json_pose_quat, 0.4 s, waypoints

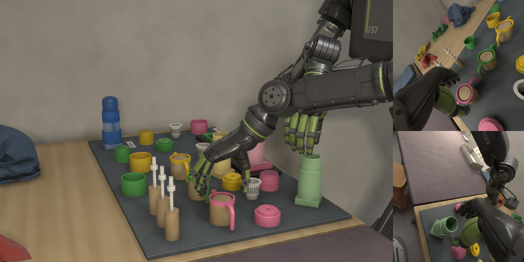R 350 78 150, 0 -2 -100, 76 65 -1, 60, tips 15 9 124, 21 84 126, 4 84 126, -12 84 122, -27 87 109. L 574 99 87, 0 -2 -100, -87 49 -1, 68, tips 15 -6 125, 21 -88 125, 4 -88 125, -12 -89 122, -28 -91 108. Base. Camera 939 912 470, -34 -90 -28, -94 35 -1
{"right": {"position": [0.350, 0.078, 0.150], "rotation": [0.005, 0.417, 0.909, -0.006], "gripper": 0.060, "thumb": [0.015, 0.009, 0.124], "index": [0.021, 0.084, 0.126], "middle": [0.004, 0.084, 0.126], "ring": [-0.012, 0.084, 0.122], "little": [-0.027, 0.087, 0.109]}, "left": {"position": [0.574, 0.099, 0.087], "rotation": [0.004, 0.505, -0.863, 0.006], "gripper": 0.068, "thumb": [0.015, -0.006, 0.125], "index": [0.021, -0.088, 0.125], "middle": [0.004, -0.088, 0.125], "ring": [-0.012, -0.089, 0.122], "little": [-0.028, -0.091, 0.108]}, "base": [0.000, 0.000, 0.000]}

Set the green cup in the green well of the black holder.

{"right": {"position": [0.350, 0.086, 0.143], "rotation": [0.006, 0.418, 0.909, -0.005], "middle": [0.004, 0.085, 0.126], "little": [-0.027, 0.086, 0.109]}, "left": {"position": [0.574, 0.098, 0.087], "thumb": [0.015, -0.005, 0.125], "ring": [-0.012, -0.090, 0.122], "little": [-0.028, -0.091, 0.109]}}
